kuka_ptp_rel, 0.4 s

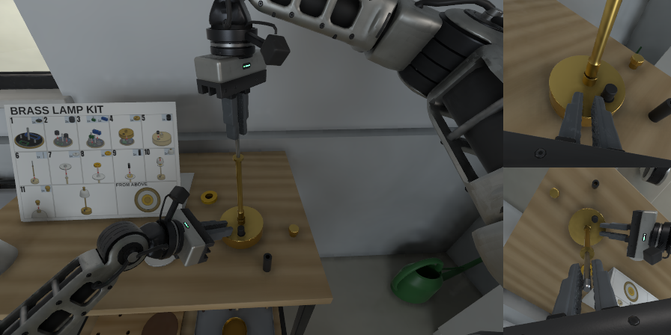R joints 111 36 -85 92 -72 106 -150, 443 -154 1082, 0 0 -100, -49 87 0, 14. L joints 39 20 -59 101 -120 46 -18, 429 -107 847, 22 -83 -51, -97 -26 0, 12. Torso joints 360. Base. Head -24 36. Camera 119 -36 1249, 74 -33 -59, -41 -91 0

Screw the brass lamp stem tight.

R: PTP_REL {A1 -0.01, A2 0.19, A3 0.07, A4 0.31, A5 -0.03, A6 -0.28, A7 0.05}
R: GRIP(0.0)
